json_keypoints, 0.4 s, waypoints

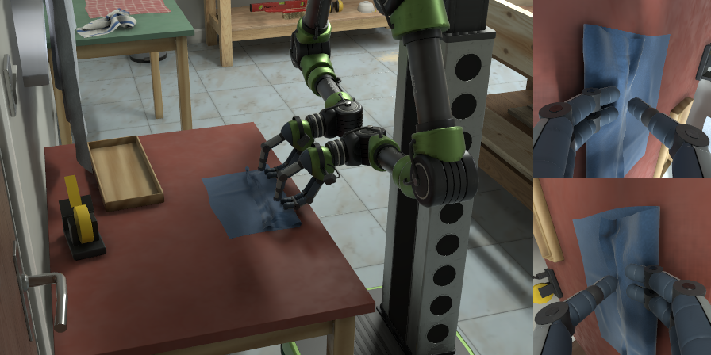R 290 -72 797, 71 0 -71, -71 0 -71, 8, tips 0 -14 145, 12 11 146, -12 11 146. L 292 87 797, 71 0 -71, 71 0 71, 8, tips 0 14 146, 12 -11 146, -12 -11 146. Base. Camera 704 1566 1650, -22 -86 -46, -97 25 -1
{"right": {"points": [205.4, -72.7, 881.9, 300.0, -72.2, 806.7, 280.3, -72.3, 787.1], "thumb": [0.0, -13.6, 145.2], "index": [11.5, 11.5, 146.1], "middle": [-11.5, 11.1, 146.1]}, "left": {"points": [206.9, 87.0, 881.9, 301.8, 87.4, 807.2, 282.0, 87.3, 787.3], "thumb": [0.0, 14.3, 145.7], "index": [11.5, -11.0, 146.1], "middle": [-11.5, -10.6, 146.2]}, "base": [0.0, 0.0, 0.000]}

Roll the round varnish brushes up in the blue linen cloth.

{"right": {"points": [226.3, -73.4, 881.6, 321.3, -72.8, 806.8, 300.3, -72.9, 786.0], "thumb": [0.0, -13.8, 145.7], "index": [11.5, 14.5, 147.1], "middle": [-11.5, 14.1, 147.1]}, "left": {"points": [227.5, 87.3, 880.9, 323.3, 87.6, 806.9, 301.3, 87.6, 785.0], "thumb": [0.0, 14.7, 144.9], "index": [11.5, -14.1, 147.1], "middle": [-11.5, -15.3, 146.6]}, "base": [-0.1, 0.0, 0.000]}
